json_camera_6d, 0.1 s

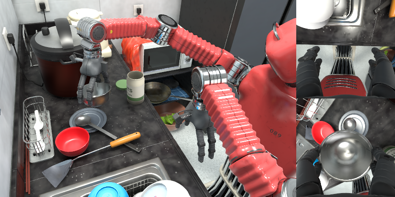R -202 -21 859, -9 84 54, 30 -49 82, 110, tips 18 -66 147, 18 60 147, -18 66 147, -18 -62 147. L 148 133 747, -4 78 63, -38 -59 71, 126, tips 18 74 147, 18 -74 147, -18 -74 147, -18 74 147. Camera 721, 5 -78 -63
{"right": {"position": [-0.202, -0.021, 0.859], "rotation": [-0.948, -0.236, 0.212, 0.305, -0.490, 0.817], "gripper": 0.110, "thumb": [0.018, -0.066, 0.147], "index": [0.018, 0.060, 0.147], "middle": [-0.018, 0.066, 0.147], "ring": [-0.018, -0.062, 0.147]}, "left": {"position": [0.148, 0.133, 0.747], "rotation": [-0.923, 0.207, -0.323, -0.381, -0.593, 0.709], "gripper": 0.126, "thumb": [0.018, 0.074, 0.147], "index": [0.018, -0.074, 0.147], "middle": [-0.018, -0.074, 0.147], "ring": [-0.018, 0.074, 0.147]}}

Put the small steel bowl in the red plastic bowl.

{"right": {"position": [-0.238, 0.029, 0.835], "rotation": [-0.964, -0.256, 0.072, 0.206, -0.550, 0.809], "gripper": 0.095, "thumb": [0.017, -0.049, 0.150], "index": [0.019, 0.026, 0.149], "middle": [-0.017, 0.048, 0.151], "ring": [-0.017, -0.037, 0.150]}, "left": {"position": [0.148, 0.133, 0.746], "rotation": [-0.924, 0.207, -0.323, -0.381, -0.594, 0.709], "gripper": 0.126, "thumb": [0.018, 0.074, 0.147], "index": [0.018, -0.074, 0.147], "middle": [-0.018, -0.074, 0.147], "ring": [-0.018, 0.074, 0.147]}}
